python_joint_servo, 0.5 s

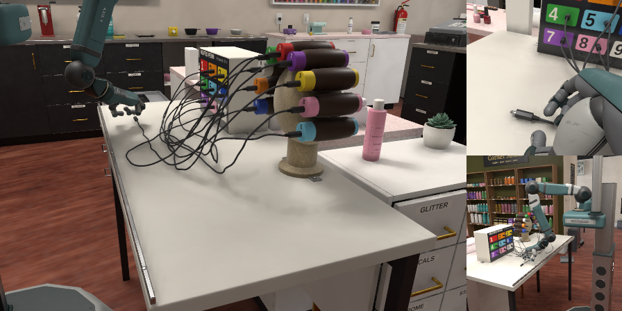R joints -30 74 130 -75 47, 386 232 27, 8 56 -83, 100 -9 4, 13, tips 17 27 107, 17 67 108, 7 44 74. Torso joints 787. Camera 254 -1036 370, 34 87 -36, 93 -36 2
arm.servo_j([-0.530, 1.300, 2.263, -1.303, 0.815])
arm.gripper.move(0.013)
arm.move_thumb(0.017, 0.027, 0.107)
arm.move_index(0.017, 0.067, 0.108)
arm.move_middle(0.007, 0.044, 0.074)
torso.move(0.787)

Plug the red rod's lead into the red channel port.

arm.servo_j([-0.555, 1.335, 2.121, -1.196, 0.814])
arm.move_thumb(0.018, 0.027, 0.107)
